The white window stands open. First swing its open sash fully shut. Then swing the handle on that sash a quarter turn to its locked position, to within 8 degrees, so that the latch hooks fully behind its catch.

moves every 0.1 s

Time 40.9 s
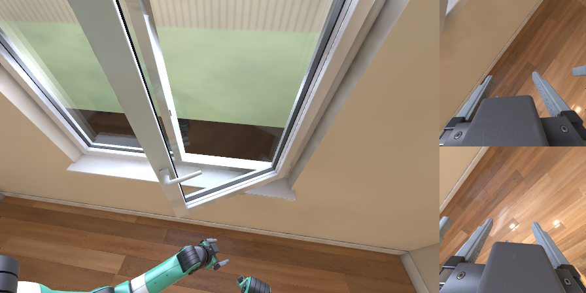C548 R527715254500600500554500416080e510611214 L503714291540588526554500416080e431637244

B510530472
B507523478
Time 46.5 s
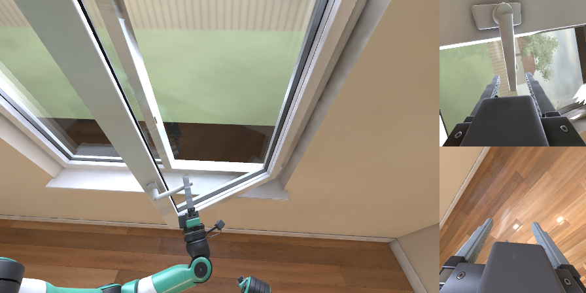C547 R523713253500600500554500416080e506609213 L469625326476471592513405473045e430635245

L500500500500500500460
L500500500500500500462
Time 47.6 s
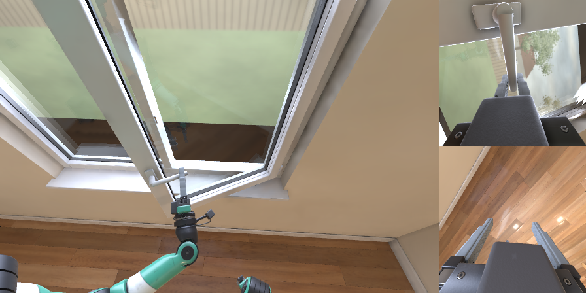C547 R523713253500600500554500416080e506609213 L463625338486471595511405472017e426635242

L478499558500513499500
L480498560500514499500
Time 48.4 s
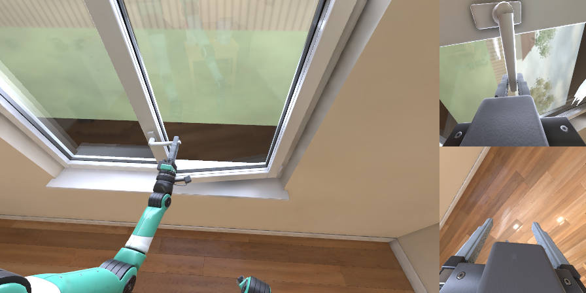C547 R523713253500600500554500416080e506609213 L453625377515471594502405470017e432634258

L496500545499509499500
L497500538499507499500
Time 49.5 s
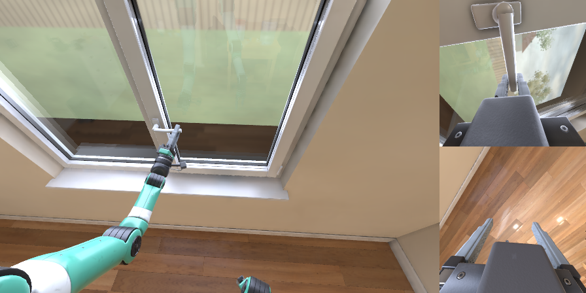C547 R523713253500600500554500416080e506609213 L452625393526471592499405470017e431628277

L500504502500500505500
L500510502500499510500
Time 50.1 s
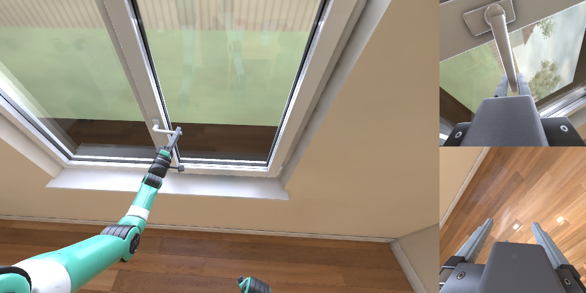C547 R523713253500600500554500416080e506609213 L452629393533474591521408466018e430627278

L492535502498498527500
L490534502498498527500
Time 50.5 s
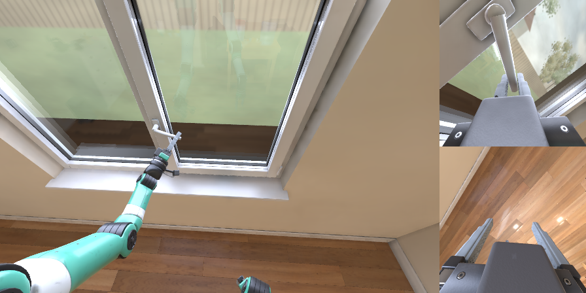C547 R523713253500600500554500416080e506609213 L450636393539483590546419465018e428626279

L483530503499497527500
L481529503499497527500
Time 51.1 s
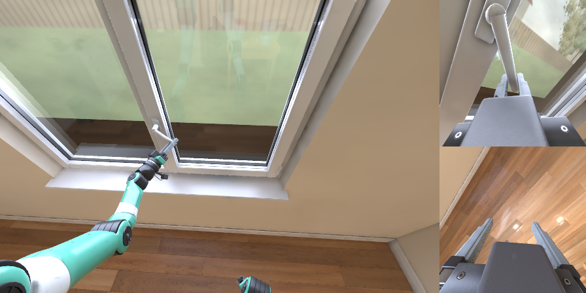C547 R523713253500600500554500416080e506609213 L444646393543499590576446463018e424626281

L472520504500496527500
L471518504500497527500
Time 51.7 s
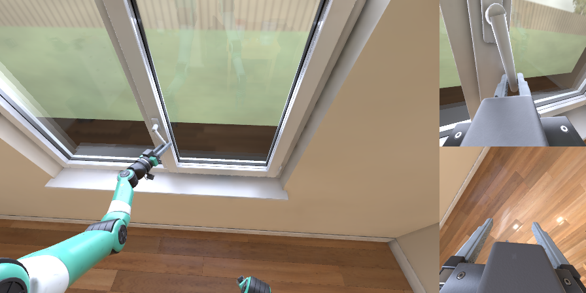C547 R523713253500600500554500416080e506609213 L434652394540515591591483463018e421625281

L468506504502497525500
L470504504502496522500
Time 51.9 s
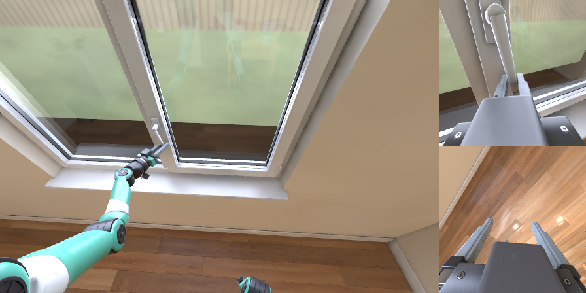C547 R523713253500600500554500416080e506609213 L431652394538519591593496462018e420625281

L474502503502496518500
L477501503502497514500
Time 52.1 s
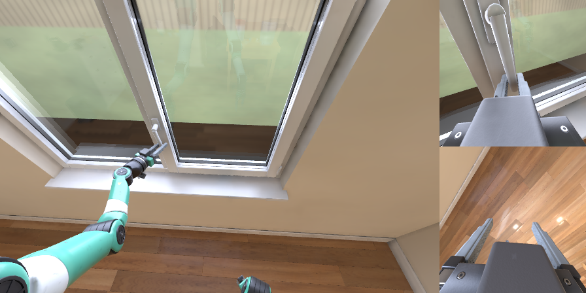C547 R524713253500600500554500416080e506609213 L429653394535522591593504463018e420626280

L481500503501497510500
hold
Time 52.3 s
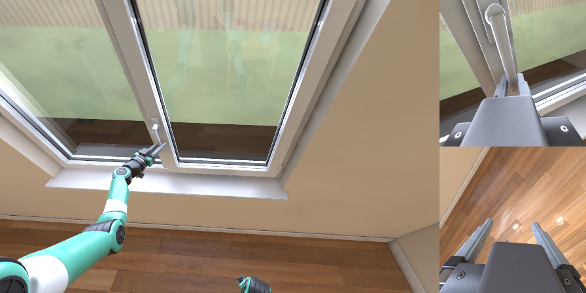C547 R524713253500600500554500416080e506609213 L427653394534523591593508463018e419626280

hold
hold
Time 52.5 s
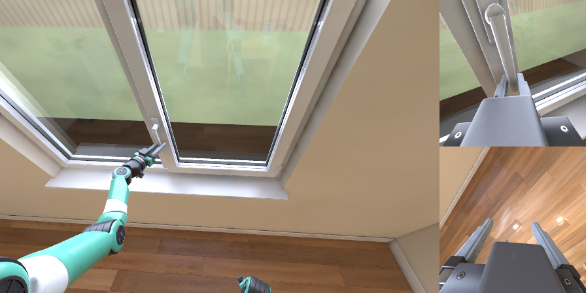C547 R524713253500600500554500416080e506609213 L427653394534523591593508463018e419626280

hold
L487499503501498503540
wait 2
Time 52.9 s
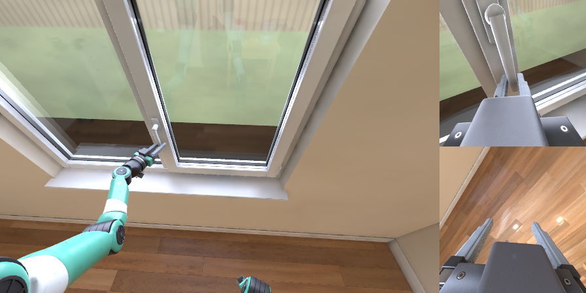C547 R524713253500600500554500416080e506609213 L427653394534523591593509463019e419626280

hold
hold
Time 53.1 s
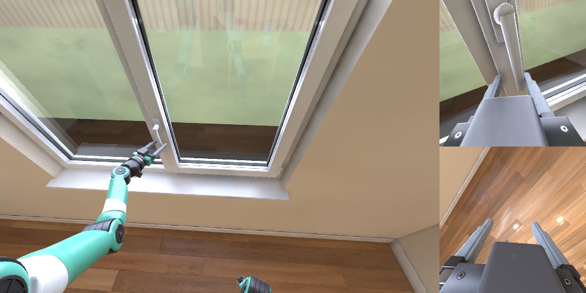C547 R523713253500600500555500416080e506609213 L424652395532523592593510465052e419625280

hold
hold
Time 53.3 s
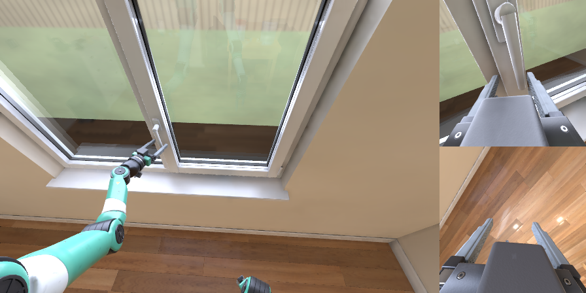C547 R523713253500600500554500416080e506609213 L424653395532523592593511465058e419625280

hold
L498499494500500500522
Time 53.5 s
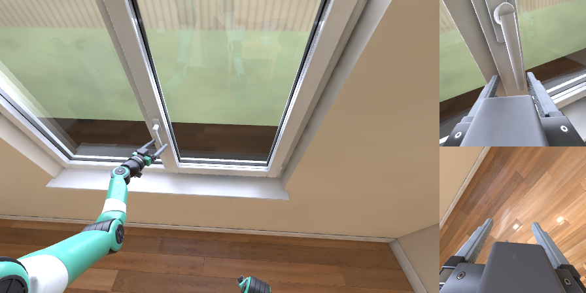C547 R523713253500600500554500416080e506609213 L424653395532523592593511465058e419625280

L495496483
L489493468
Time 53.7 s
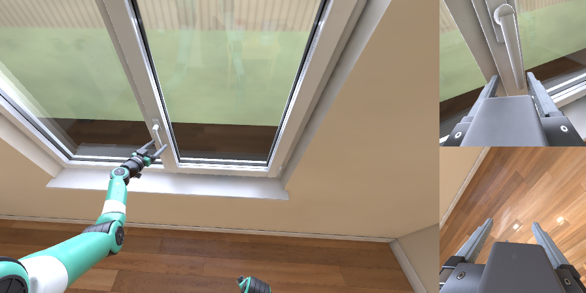C547 R523713253500600500554500416080e506609213 L424652393532523592593511465059e419626278

L485489454
L482487447
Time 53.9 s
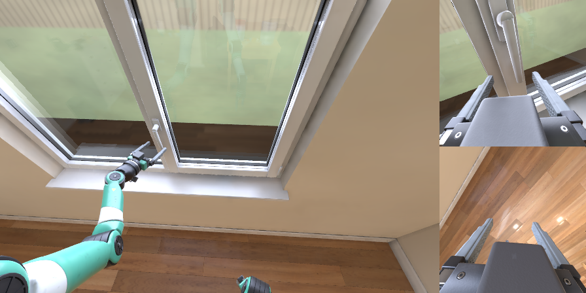C547 R523713253500600500554500416080e506609213 L421651386532523592593511465080e420629272

L482487446
L484488454
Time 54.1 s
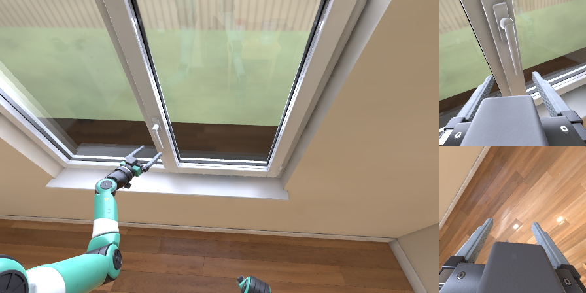C547 R523713253500600500554500416080e506609213 L418648377532524592593511465080e421632264

L488491465
L493494477
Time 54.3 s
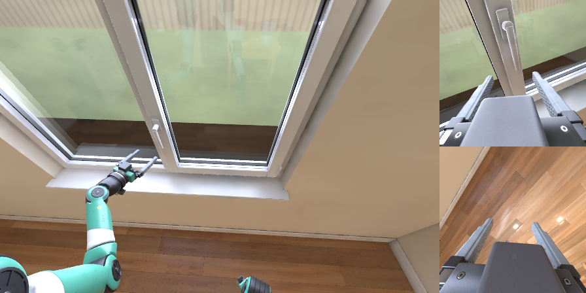C547 R523713253500600500554500416080e506609213 L416647370531524592593511465080e422633258

L497497488
hold
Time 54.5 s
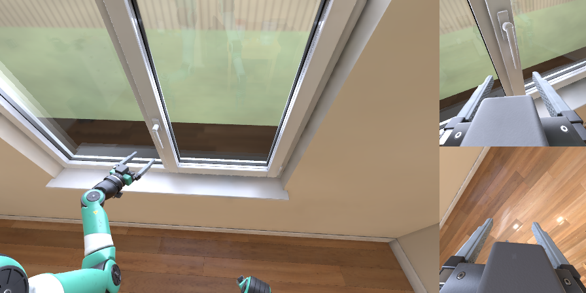C547 R523713253500600500554500416080e506609213 L415646367532524592593511465080e423634256

hold
hold
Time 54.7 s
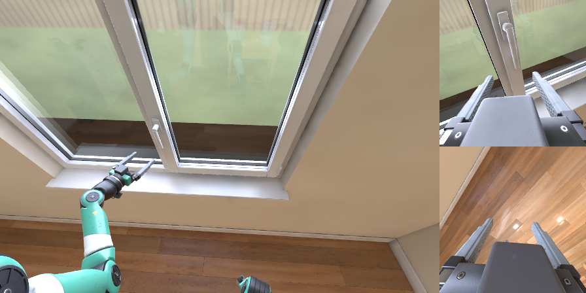C547 R523713253500600500554500416080e506609213 L415646367532523592593511465080e423634256

hold
hold
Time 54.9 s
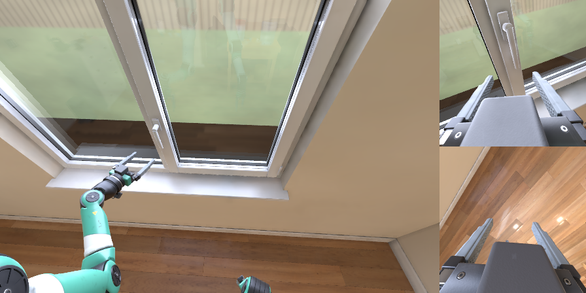C547 R523713253500600500554500416080e506609213 L415646367532523592593511465080e423634256

hold
hold
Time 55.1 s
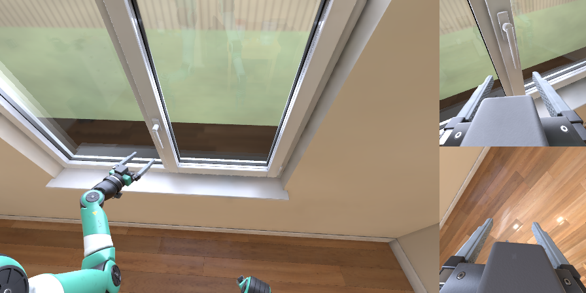C547 R523713253500600500554500416080e506609213 L415646367532523592593511465080e423634256

hold
hold
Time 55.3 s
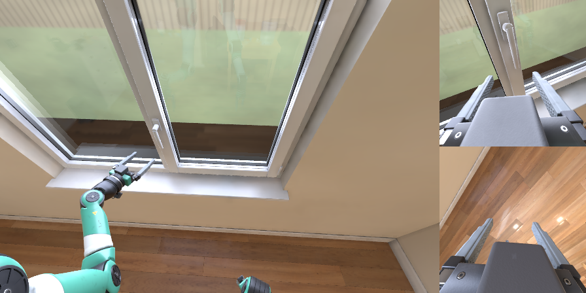C547 R523713253500600500554500416080e506609213 L415646367532523592593511465080e423634256

done
